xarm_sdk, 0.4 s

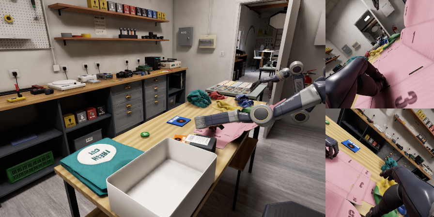R 413 -160 1026, 24 0 -97, 97 1 24, 96, tips 16 -12 123, 21 103 125, 4 106 126, -13 106 122, -28 102 103. L 608 97 814, 5 -52 -85, -5 85 -52, 0, tips 15 -47 121, 23 -52 126, 4 -49 123, -12 -47 122, -28 -49 110. Base. Camera 215 1154 1336, 57 -75 -33, -80 -61 -1
right.set_servo_cartesian([413.3, -160.4, 1025.7, 165.9, 0.0, 90.6])
right.set_gripper_position(850)
right.move_thumb(15.7, -12.2, 123.0)
right.move_index(20.8, 103.5, 125.0)
right.move_middle(3.9, 106.1, 125.7)
right.move_ring(-12.7, 106.4, 122.1)
right.move_little(-28.1, 102.4, 103.4)
left.set_servo_cartesian([607.8, 96.9, 813.8, -148.7, 0.9, -176.0])
left.set_gripper_position(0)
left.move_thumb(14.8, -47.3, 120.7)
left.move_index(23.0, -51.7, 126.0)
left.move_middle(4.2, -48.7, 123.2)
left.move_ring(-12.3, -47.0, 121.7)
left.move_little(-28.0, -49.2, 109.6)
base.move(0.0, 0.0, 0.0)

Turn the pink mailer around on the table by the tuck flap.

right.set_servo_cartesian([407.7, -155.5, 1034.6, 168.2, 1.2, 101.2])
right.set_gripper_position(603)
right.move_thumb(15.1, 7.6, 124.6)
right.move_index(20.6, 87.5, 125.3)
right.move_middle(3.9, 85.7, 125.2)
right.move_ring(-12.6, 86.9, 121.6)
right.move_little(-27.3, 80.6, 108.9)
left.set_servo_cartesian([604.8, 97.2, 798.4, -149.9, 0.1, -175.9])
left.set_gripper_position(4)
left.move_thumb(15.7, -47.3, 121.7)
left.move_index(21.3, -44.4, 123.4)
left.move_middle(4.1, -48.9, 124.7)
left.move_little(-28.0, -49.2, 109.5)
base.move(-0.1, 0.0, 0.0)
